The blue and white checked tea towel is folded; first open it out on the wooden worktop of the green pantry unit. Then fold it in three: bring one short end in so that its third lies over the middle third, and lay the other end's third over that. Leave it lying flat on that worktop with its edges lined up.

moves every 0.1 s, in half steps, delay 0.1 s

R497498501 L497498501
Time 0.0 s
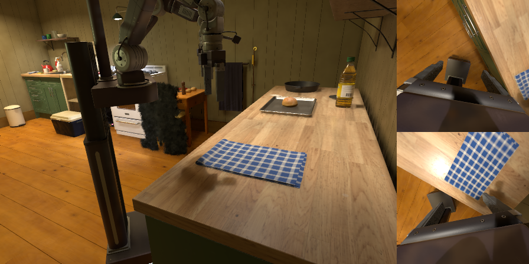C521 R512544451500600500527500404110e463447480 L510543567500600500528500404110e451454578

R503500499500510500500
R512502496500524500500
R517502494500534500500
R519502492500536500500
R519504492498536499500
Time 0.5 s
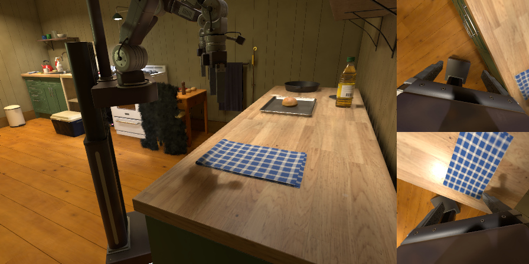C521 R516545450500600500506500400110e466449478 L510543567500600500528500404110e451454578

R520504493498536499500
R520502493500536500500
R519502492500536500500
R520502491499536497500
R519504492499536497500
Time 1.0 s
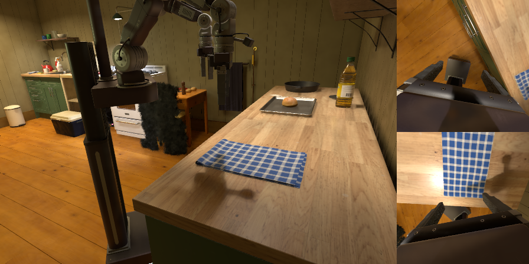C521 R522546447500600500472500404110e471452476 L510543567500600500528500404110e451454578

R519504492500536500500
R519502492500536500500
R519502492498536499500
R519502492498536499500
R519504492500536500500
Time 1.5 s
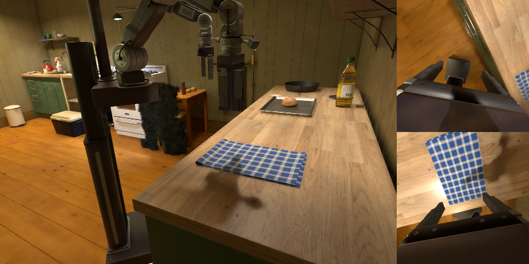C521 R527548445499600500441499419110e475457474 L510543567500600500528500404110e451454578

R520502491501536498500
R520502491501536498500
R519504492498536499500
R519504492498536499500
R520502493500536500500
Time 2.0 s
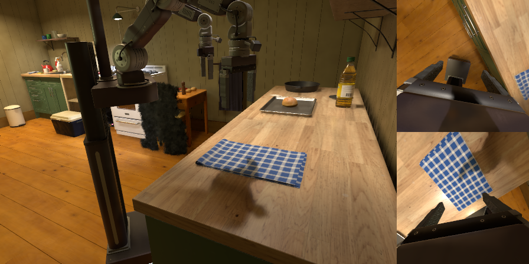C521 R533549442499600500418500443110e480462471 L510543567500600500528500404110e451454578

R520502493500536500500
R519504492498536499500
R519504492498536499500
R519502492501536498500
R519502492501536498500
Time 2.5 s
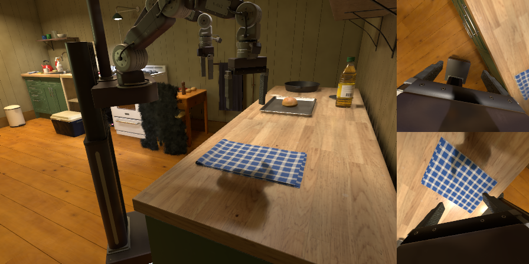C521 R539551440499600500403499475110e484469469 L510543567500600500528500404110e451454578

R519502492498536499500
R519502492498536499500
R520504493500536500500
R515502495500526500500
R505500499498512499500
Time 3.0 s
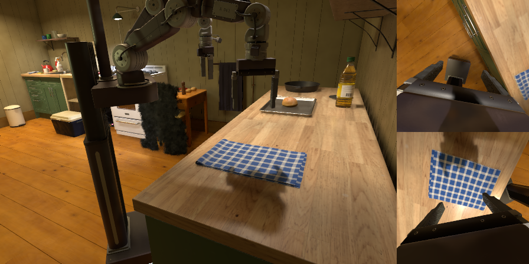C521 R545552438499600500400499506110e489477467 L510543567500600500528500404110e451454578

hold
hold
hold
hold
hold
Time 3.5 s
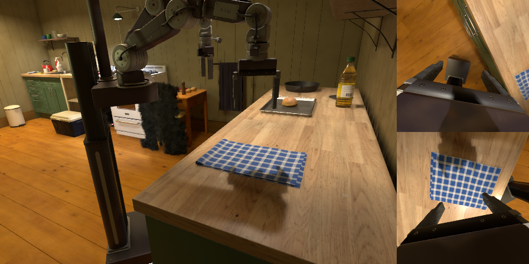C521 R545552438500600500400500507110e489476467 L510543567500600500528500404110e451454578

R495496501
hold
hold
hold
hold
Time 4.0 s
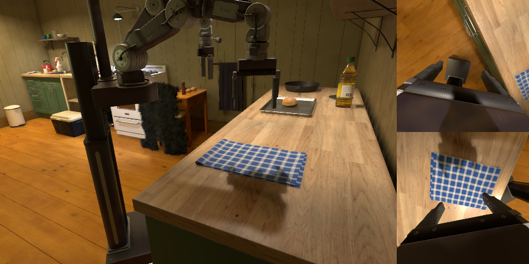C521 R544552438500600500400500507110e488476467 L510543567500600500528500404110e451454578

hold
R499506502e501514498 L496506502e500508500
R497518501e501526498 L496520502e500522500
R496530502e501538498 L497532501e500534500
R496540502e501544498 L499542502e503542499
R499550502e501548498 L499552502e504546500
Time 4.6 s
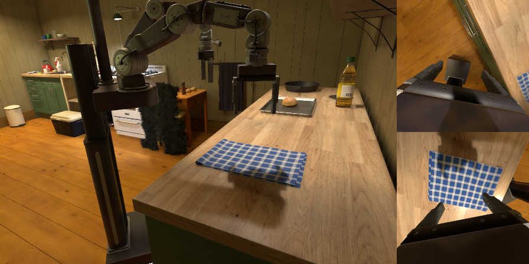C521 R544558438500600500400500507110e488483467 L510550567500600500528500404110e451460578

R497550501e501548498 L496550502e503546499
R496546502e501546498 L497546501e501544498
R496538502e501544498 L497540501e500542500
R496536502e501544498 L496538502e500542500
R496540502e501546498 L496542502e500544500
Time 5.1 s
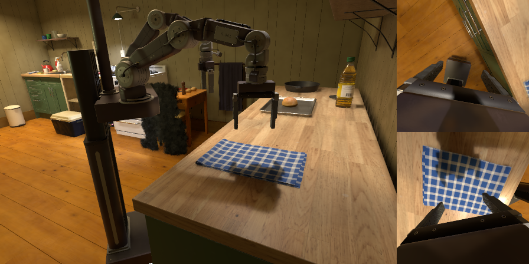C521 R545571438500600500400500507110e489494467 L510562567500600500528500404110e451472578

R496542502e501546498 L497542501e501544498
R497538501e501546498 L497540501e501542498
R497538501e501544498 L497540501e500542500
R497540501e501544498 L497540501e500542500
R496538502e501544498 L497538501e500542500
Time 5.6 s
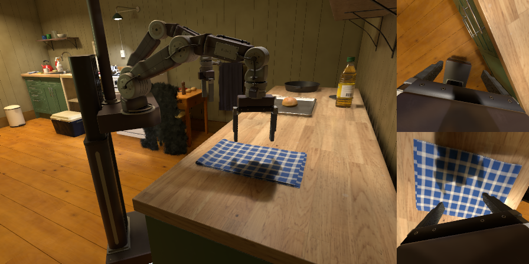C521 R545583437500600500400500507110e489506467 L510574567500600500528500404110e451483578

R496536502e501544498 L498538503e500542500
R496530502e500544500 L498530503e497540501
R499518502e501534498 L497518501e497530501
L497506501
R497498501
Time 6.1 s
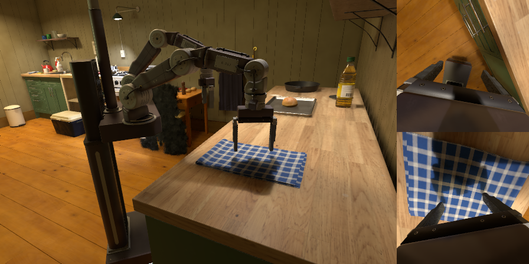C521 R545589438500600500400500507110e488514467 L510581567500600500528500404110e451492578

hold
hold
hold
R499502502
R497506501
R496508502
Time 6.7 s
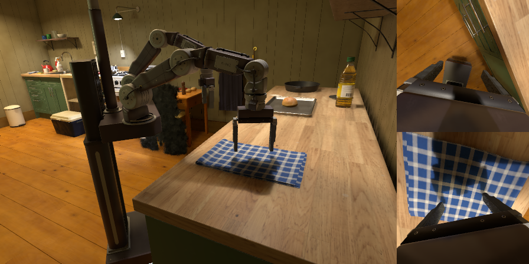C521 R545590438500600500400500507110e489514467 L510581567500600500528500404110e451492579

R496510502
R496510502
R497510501
R497510501
R497510501
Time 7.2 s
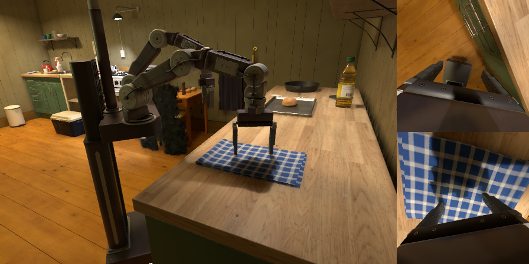C521 R544593438500600500400500507110e489515467 L510581567500600500528500404110e451492578

R499510502
R498510503
R496508502
R497498501
hold
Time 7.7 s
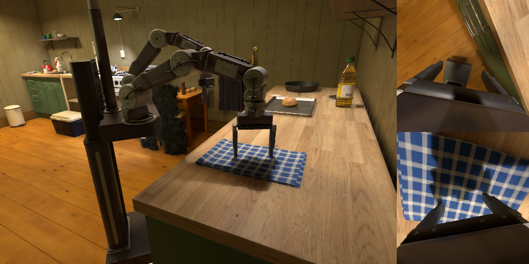C521 R544595438500600500400500507110e489515467 L510581567500600500528500404110e451492578

hold
R496498502
hold
hold
hold
R501498505500490500500
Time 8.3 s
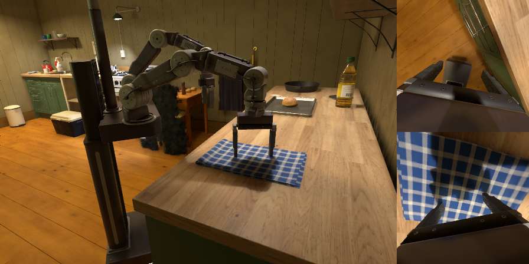C521 R545595438500600500400500507110e489515467 L510581567500600500528500404110e451492578

R506500513502474501500
R511500516500466500500
R513500517500464500500
R514500515498464499500
R515500514497464498500
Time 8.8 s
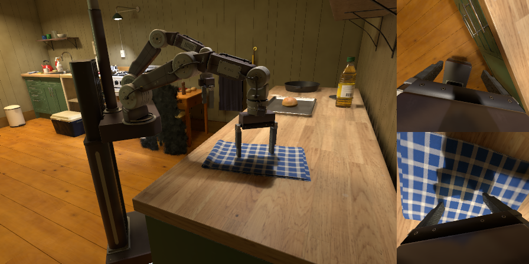C521 R548595441500600499402500479110e491517469 L510581567500600500528500404110e451492578

R516500512495464497500
R517500510494464499500
R519500511494464499500
R522500511493464496500
R523500509494464494500
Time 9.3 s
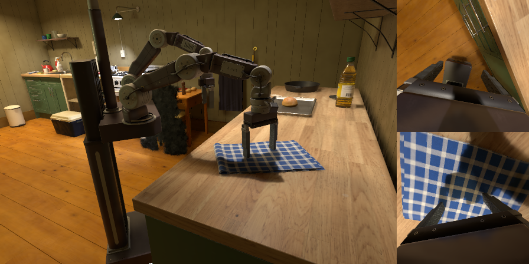C521 R553595444503600495415500448110e493518472 L510581567500600500528500404110e451492578

R523500509494464494500
R524500510492466493500
R526500511492466493500
R528498512494464494500
R528498512495464492500
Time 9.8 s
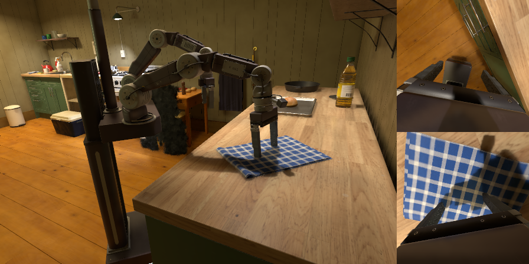C521 R560595446510599491436500423110e494519474 L510581567500600500528500404110e451492578

R526500511495464492500
R525498513495464492500
R527498514496466491500
R528500512496466491500
R529498510496466488500
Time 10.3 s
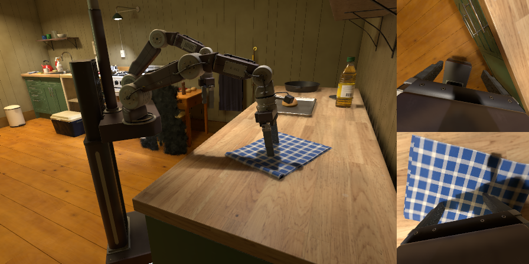C521 R568595449520598492464500407110e494519475 L510581567500600500528500404110e451492578

R531498511497466486500
R532498512498466487500
R538500511497468486500
R543500509497476482500
R548498510499488478500
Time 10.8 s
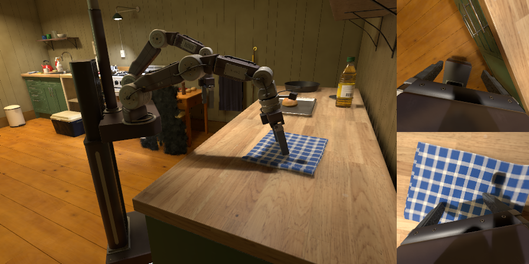C521 R577594452533594497492500400110e495520475 L510581567500600500528500404110e451492578

R538498506500496481500
R519500504499500490500
hold
hold
R489500498
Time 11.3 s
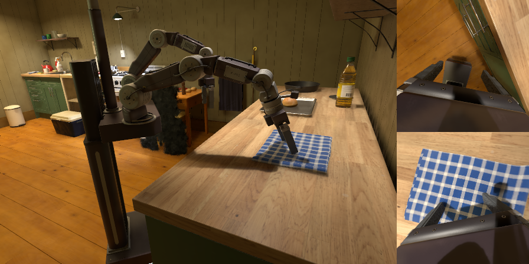C521 R582594453541591497494500400110e495521475 L510581567500600500528500404110e451492578

R482500499
R484500500
R490498501500500500492
R495484501
R499468506500502500490
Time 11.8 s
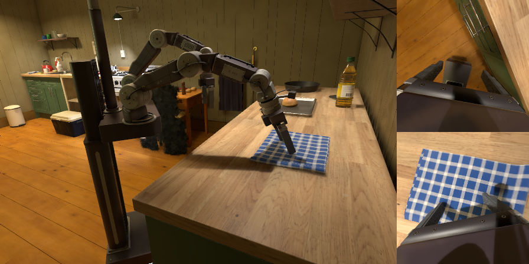C521 R580593453541591497494500400102e493517475 L510581567500600500528500404110e451492578

R506462517500504500492
R512468530499506497477
R520478545499512495500
R528486559498518492484
R533492569498520492500
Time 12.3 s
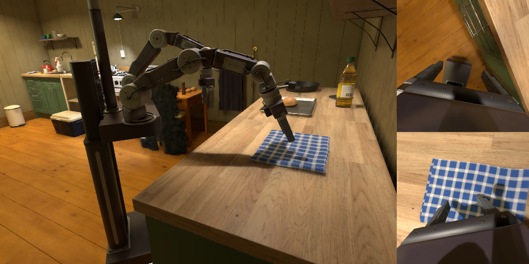C521 R585587462544590493485500401061e494514482 L510581567500600500528500404110e451492578

R538496574498522492483
R535502570499522490500
R530510562499520490500
R521522547499512495500
R512530530501506498500
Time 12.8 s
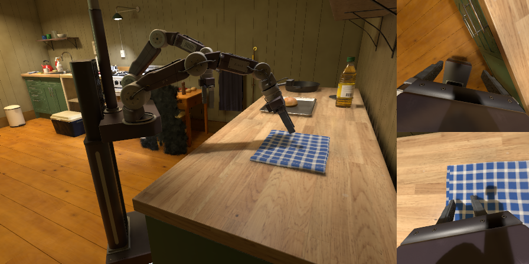C521 R594589479547586484468500405044e498520493 L510581567500600500528500404110e451492578

R505528515
R500518504500500500497
R496506502500498500497
R496500502
R497500501500500500500
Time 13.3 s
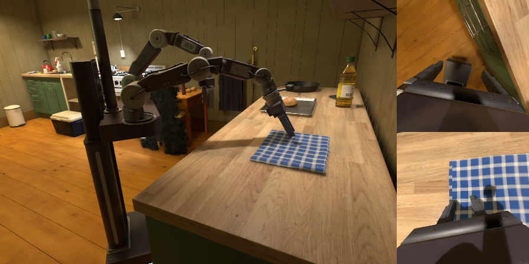C521 R595593481547587484467500405041e500523494 L510581567500600500528500404110e451492578

hold
hold
hold
hold
R497502501
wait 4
R497502501500500500496
hold
hold
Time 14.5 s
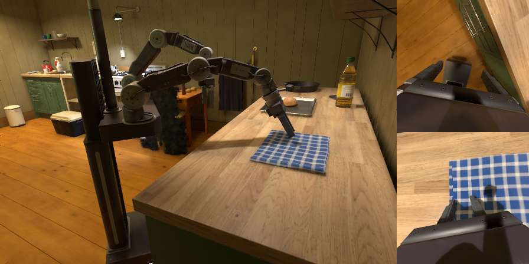C521 R595594481548586484467501406037e500523494 L510581567500600500528500404110e451492578

R497500501499500502496
hold
R496502500498500499496
R496502500
R497502501500500500496
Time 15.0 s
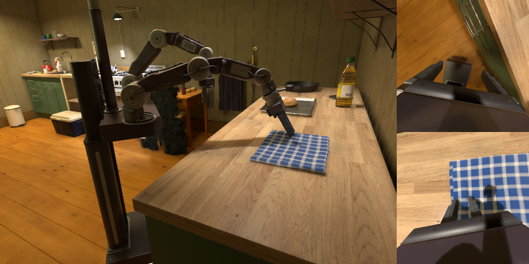C521 R595594481548586484467501406030e499523494 L510581567500600500528500404110e451492578

R497502501
R496502500499500502496
hold
R497502501499500502496
hold
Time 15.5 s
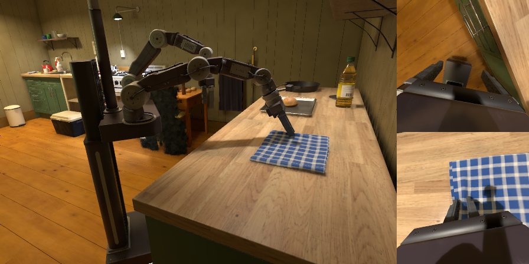C521 R595594481548586484467500406018e500523494 L510581567500600500528500404110e451492578

R497502501500500500496
hold
R497500498500500500496
hold
R497502501499500502497
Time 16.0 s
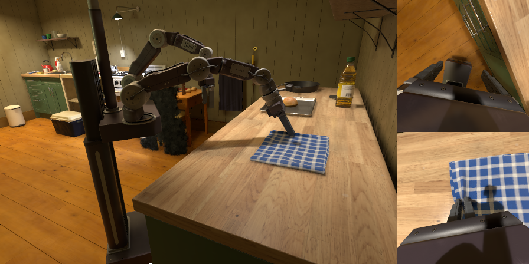C521 R595594481548586484467501406010e500523494 L510581567500600500528500404110e451492578

R497502501
R497502501500500500497
hold
hold
hold
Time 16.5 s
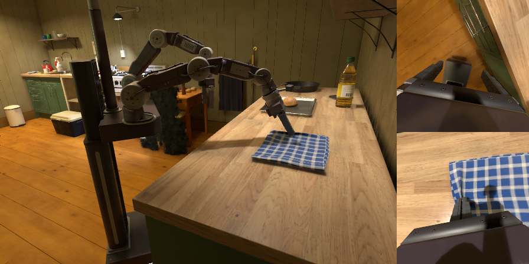C521 R595594481548586484467501406002e500523494 L510581567500600500528500404110e451492578

hold
R497502501500500500506
R497494498
R494484494
R492476490
R490470489
R490472489
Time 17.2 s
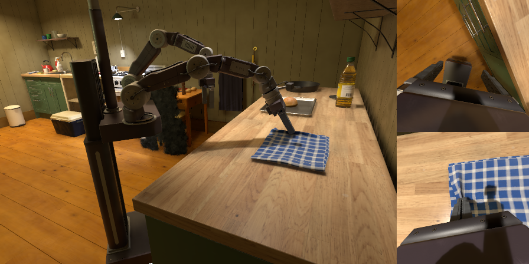C521 R594590479548587484467501406002e498520493 L510581567500600500528500404110e451492578

hold
hold
hold
hold
hold
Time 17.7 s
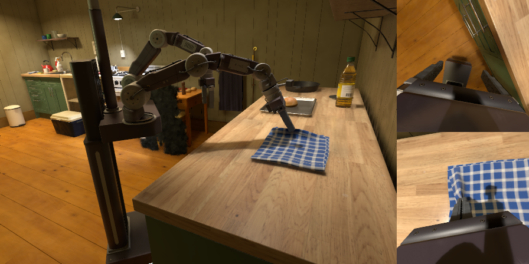C521 R594588478547587484467501406002e498519493 L510581567500600500528500404110e451492578

R480464479498502499500
R463432457498506499500
R453418446498508499500
R453420446497508501500
R456422448497508501500
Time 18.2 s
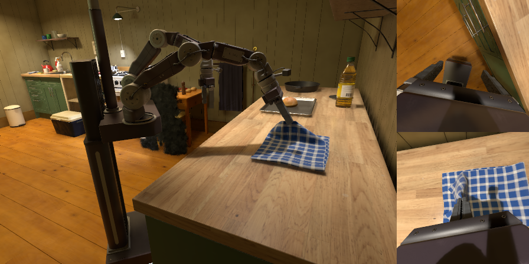C521 R585573467548586481463500407002e490506489 L510581567500600500528500404110e451492578

R457422447500508500500
R457422447500508500500
R457422447498508499500
R457424444498508499500
R456426441498508499500
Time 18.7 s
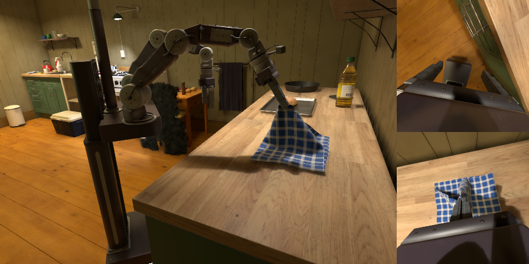C521 R575553453547585477456500410002e481496484 L510581567500600500528500404110e451492578

R455434438498508499500
R453444435498510499500
R450458428498512499500
R446472423498512499500
R444486418497512498500
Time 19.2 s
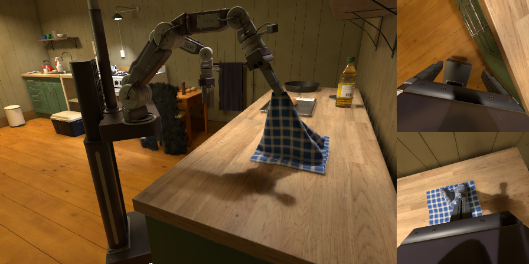C521 R562540434546585472449500414002e473491479 L510581567500600500528500404110e451492578

R445494413497512498500
R446502414498512499500
R451508415499512497500
R453518419497512498500
R454530421497512498500
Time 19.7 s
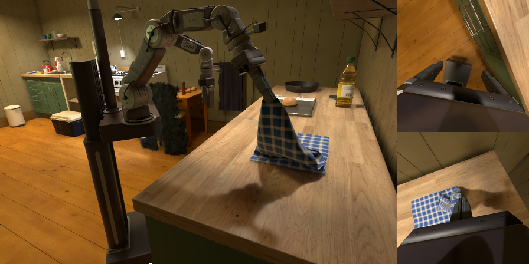C521 R549542411544583467440500420002e467490471 L510581567500600500528500404110e451492579

R457544423497512498500
R461554428498510499500
R466562433498508499500
R467566434497508498500
R468566437497510498500
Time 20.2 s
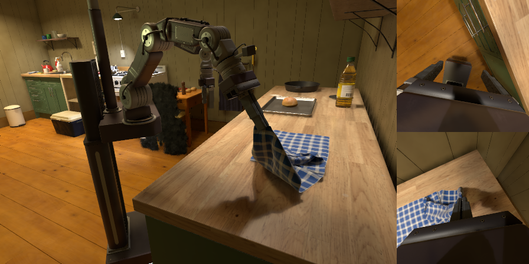C521 R539557391542582462433500426002e466494462 L510581567500600500528500404110e451492579

R469564439498510499500
R473560444498508499500
R475554448498506499500
R478550452498506499500
R478546454
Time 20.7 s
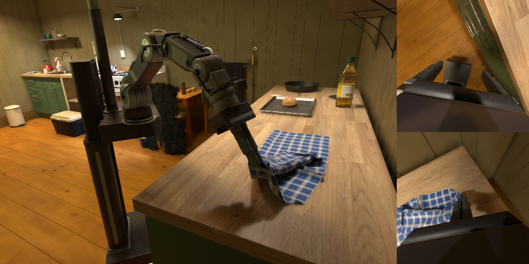C521 R533574376540581458428500430002e467502453 L510581567500600500528500404110e451492579

R479544457498504499500
R480542460498504499500
R480542460
R482542459
R482542459
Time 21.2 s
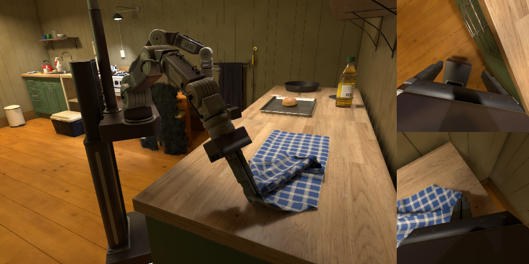C521 R528586364540581457427500432002e467513444 L510581567500600500528500404110e451492579

R483540462498500499527
R487524478
R494506494
hold
R498492503
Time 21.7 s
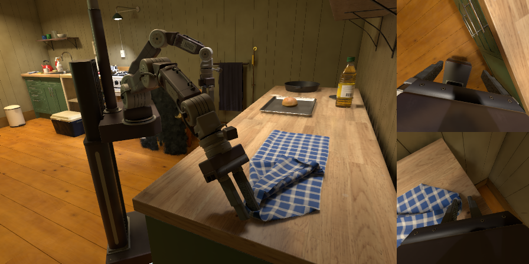C521 R526592358540581457427499432029e467519441 L510581567500600500528500404110e451492579

R500476507
R503456511
R507444520502500501500
R511444532502500501505
R516446547502498504500
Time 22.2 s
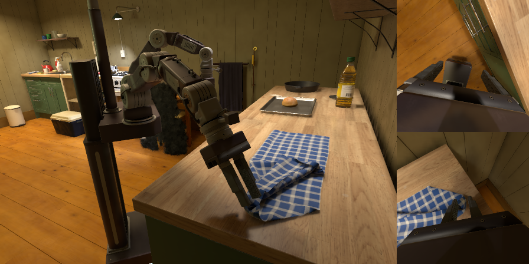C521 R528582362540581457427500432034e467513444 L510581567500600500528500404110e451492579

R520448561506496506504
R525450571508496507500
R528450577506496506503
R529450580506494506500
R526452574506494506500
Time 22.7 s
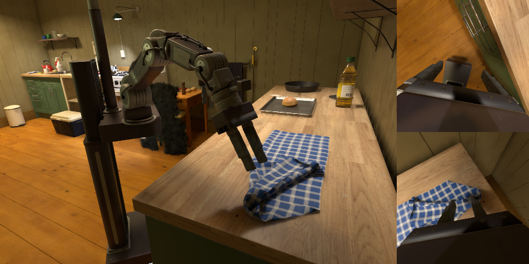C521 R535568381537585462430499429041e469502455 L510581567500600500528500404110e451492579

R515468546505498503500
hold
R499498502
hold
R503500507500496500500
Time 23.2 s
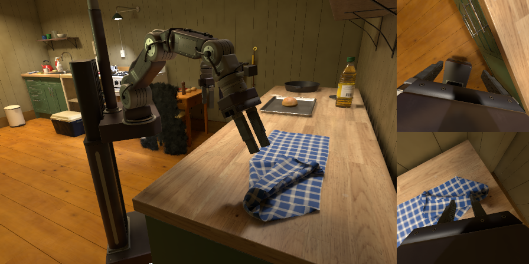C521 R537565386536586465430500428041e469501457 L510581567500600500528500404110e451492578

R528516524499486497500
R557532541497476493497
R572542547495472492500
R575542550496470491500
R574542551496470491500
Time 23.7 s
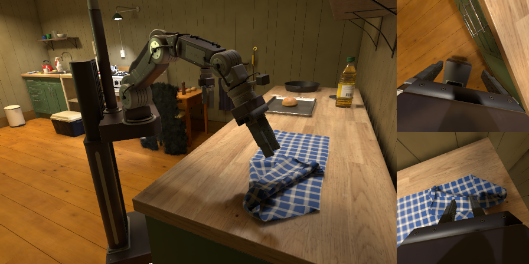C521 R552573396546584471446500416038e474504458 L510581567500600500528500404110e451492579

R573542550494470490500
R566542546494470490500
R555544540496472491500
R538550530499482495500
R522552518
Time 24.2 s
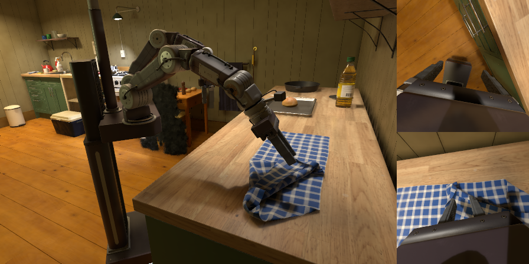C521 R568586407557580480467500405038e481513458 L510581567500600500528500404110e451492579

R511536509
R502520504499500497500
R496508502499500497497
hold
R497496501500500500500
